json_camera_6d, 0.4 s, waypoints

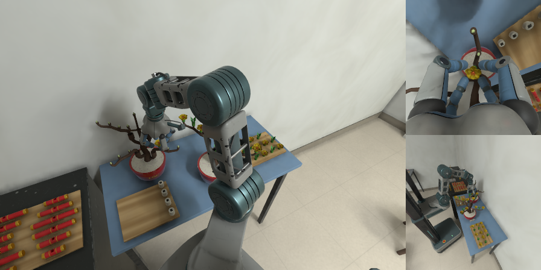R -182 29 809, -10 60 80, -85 36 -38, 38, tips 0 -29 157, 29 0 157, 0 29 157, -29 0 157. Base. Head -45 44. Camera 789, 0 -72 -69
{"arm": {"position": [-0.182, 0.029, 0.809], "rotation": [0.514, 0.717, -0.470, -0.851, 0.360, -0.382], "gripper": 0.038, "thumb": [0.000, -0.029, 0.157], "index": [0.029, 0.000, 0.157], "middle": [0.000, 0.029, 0.157], "ring": [-0.029, 0.000, 0.157]}, "base": [0.000, 0.000, 0.000], "head": [-0.787, 0.767]}

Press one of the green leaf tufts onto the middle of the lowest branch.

{"arm": {"position": [-0.173, -0.012, 0.776], "rotation": [0.499, 0.722, -0.479, -0.860, 0.348, -0.372], "gripper": 0.041, "thumb": [0.000, -0.029, 0.157], "index": [0.029, 0.000, 0.157], "middle": [0.000, 0.030, 0.157], "ring": [-0.029, 0.000, 0.157]}, "base": [0.000, 0.000, 0.000], "head": [-0.787, 0.767]}
